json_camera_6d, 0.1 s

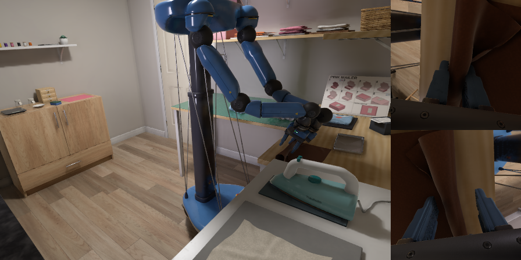R 470 86 1176, -24 78 57, -72 -54 43, 56. L 538 75 1267, -39 66 65, 66 69 -31, 23. Base. Camera 1380, -6 -93 -36
{"right": {"position": [0.470, 0.086, 1.176], "rotation": [-0.649, 0.309, -0.696, -0.721, -0.541, 0.433], "gripper": 0.056}, "left": {"position": [0.538, 0.075, 1.267], "rotation": [0.646, -0.306, 0.699, 0.657, 0.689, -0.306], "gripper": 0.023}, "base": [0.000, 0.000, 0.000]}

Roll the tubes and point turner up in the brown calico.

{"right": {"position": [0.468, 0.086, 1.178], "rotation": [-0.649, 0.307, -0.696, -0.748, -0.424, 0.510], "gripper": 0.056}, "left": {"position": [0.538, 0.075, 1.267], "rotation": [0.647, -0.308, 0.698, 0.657, 0.689, -0.305], "gripper": 0.019}, "base": [0.000, 0.000, 0.000]}
